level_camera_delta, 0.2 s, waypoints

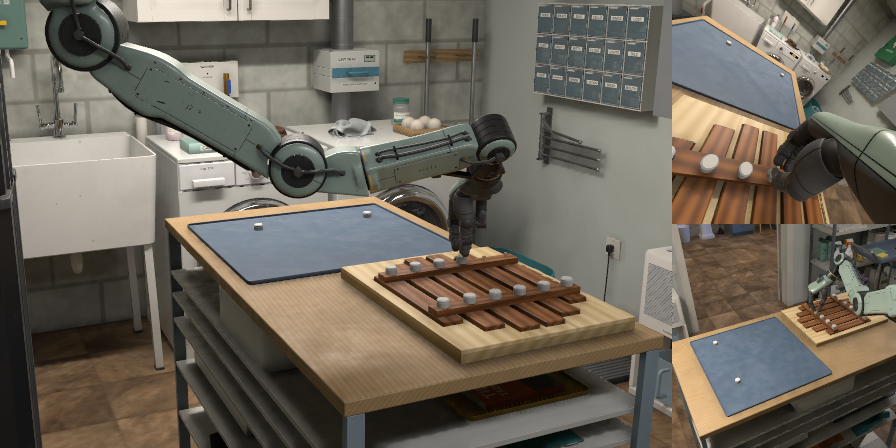R 249 483 1595, 0 100 0, -4 0 100, 10, tips 19 41 149, 30 70 150, 8 70 150, -13 48 79. Base. Camera 568, 0 27 96, 100 0 0

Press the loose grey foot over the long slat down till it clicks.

R500500500500500500515t500493500i500508500m500508500r500500500
